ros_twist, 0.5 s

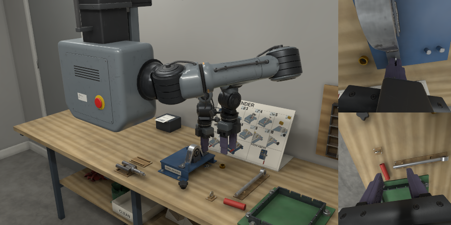R 380 -239 210, 0 0 -100, 100 0 0, 52. L 549 3 71, 0 -1 -100, 35 94 -1, 2. Base. Camera -702 -908 818, 70 63 -34, 67 -75 -3

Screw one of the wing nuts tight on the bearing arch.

right_twist: {linear: {x: 0.000, y: 0.000, z: 0.000}, angular: {x: 0.00, y: 0.00, z: 0.00}}
right_gripper: {position: 0.052}
left_twist: {linear: {x: 0.000, y: 0.000, z: 0.000}, angular: {x: 0.00, y: 0.00, z: -0.01}}
left_gripper: {position: 0.013}
cmd_vel: {linear: {x: 0.000, y: 0.000}, angular: {z: 0.000}}
